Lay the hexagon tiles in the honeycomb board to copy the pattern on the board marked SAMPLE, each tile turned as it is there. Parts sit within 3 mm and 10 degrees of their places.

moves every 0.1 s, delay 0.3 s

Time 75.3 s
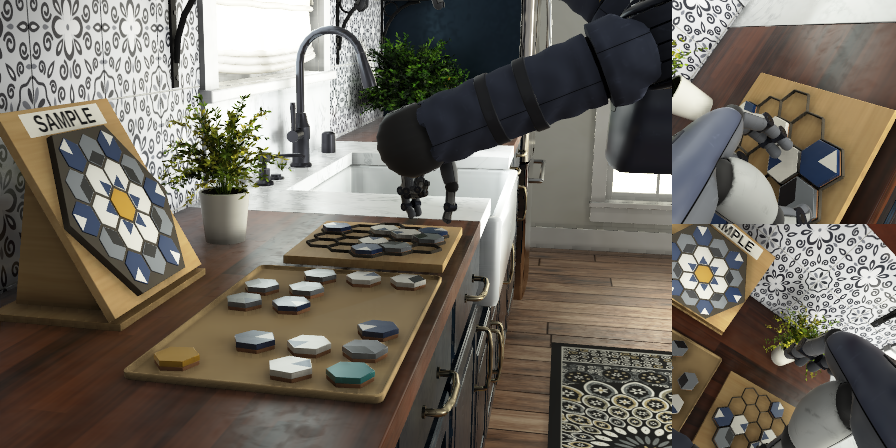C512 R525490588500600500404500528096t515488623i521606624m504606625r487607622l472604602e575454657 L542577623500600500572501430055t515488624i524419625m507418626r490460565l478460558e525535532

L487501445e501494438
L487500445e505490437
L487500445499501499500
L487500446
L487500446499501500500
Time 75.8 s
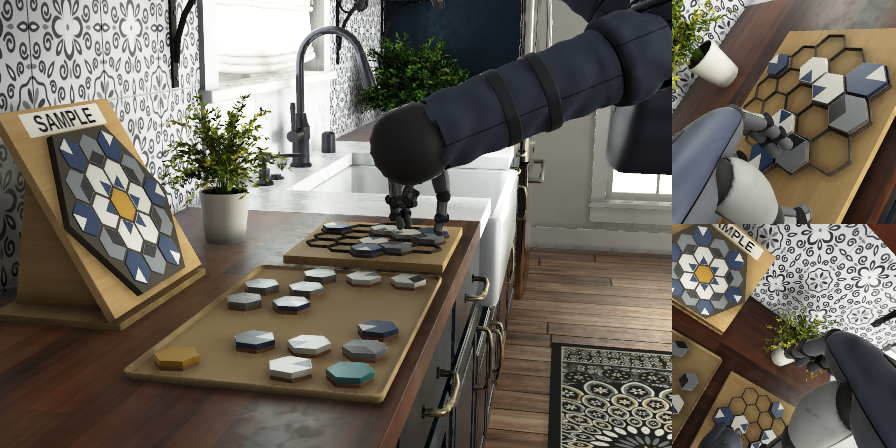C512 R525490588500600500404500528096t515488623i521606624m504606625r487607622l472604602e575454657 L535576594499600501570501429055t515488624i524419625m507418626r490460566l479461559e525532499

L487500445500502500500
L486500445e534475440
L487500445
L487500446500501500500
L487500446
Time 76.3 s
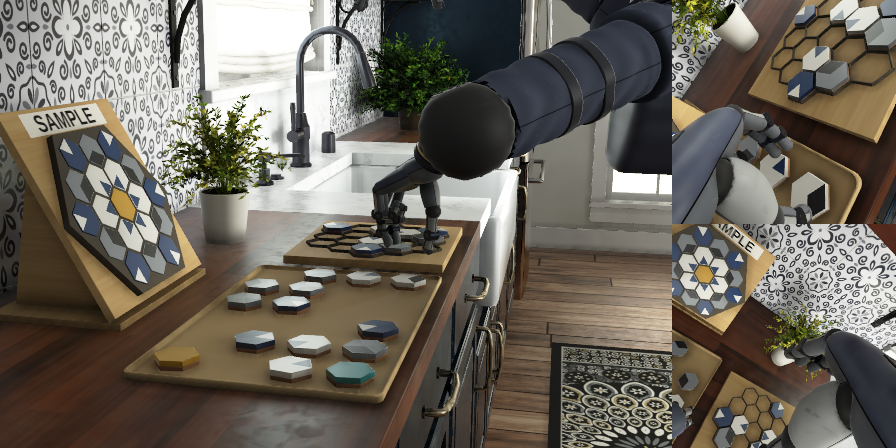C512 R525490588500600500404500528096t515488623i521606624m504606625r487607622l472604602e575454657 L527576564500600500568500427055t515488624i524418625m507418626r490460566l479461559e538522465

L486500445499501500500
L486502445
L487504446500501499500
L487506449
L488507454500501500500
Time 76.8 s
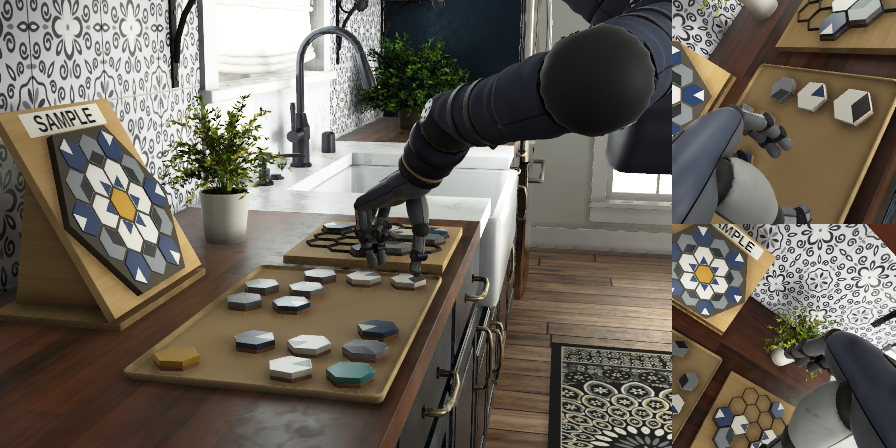C512 R525490588500600500404500528096t515488623i521606624m504606625r487607622l472604602e575454657 L521576537500600500567500426055t515488624i524418625m507418626r490460566l479461559e558512446

L492506466
L495505479
L497503491499501500500
L499501498
hold
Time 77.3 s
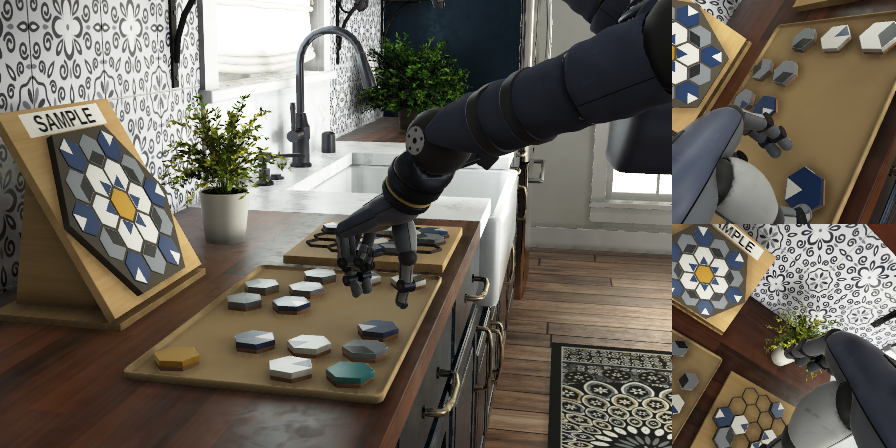C512 R525490588500600500404500528096t515488623i521606624m504606625r487607622l472604602e575454657 L515579513500600500566500425055t515488624i524418625m507418626r490460566l479461559e577503437

hold
L500510500
L500520500
L500521500
L500516500t500495500i500504500m499505500
